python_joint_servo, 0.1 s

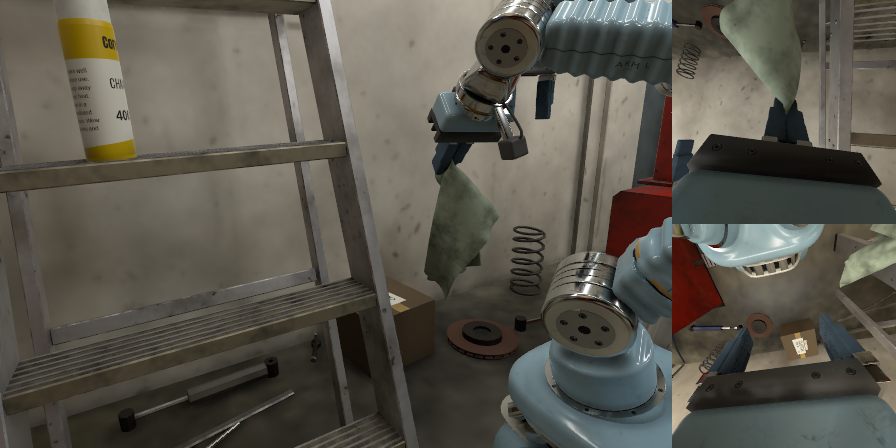R joints -68 24 -15 60 -6 113 52, 306 60 779, 0 0 -100, 0 100 0, 94. L joints 24 -52 -2 120 11 70 -52, 239 326 714, 68 -16 -71, 29 96 6, 6. Torso joints 74. Camera -249 760 794, 87 -42 -26, -45 -89 -5
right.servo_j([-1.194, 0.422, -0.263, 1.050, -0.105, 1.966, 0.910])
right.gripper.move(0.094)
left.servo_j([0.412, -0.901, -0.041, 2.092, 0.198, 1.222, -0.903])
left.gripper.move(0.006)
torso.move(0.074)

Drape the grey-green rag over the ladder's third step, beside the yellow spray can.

left.servo_j([0.411, -0.864, -0.141, 1.933, 0.181, 1.297, -0.919])
left.gripper.move(0.000)
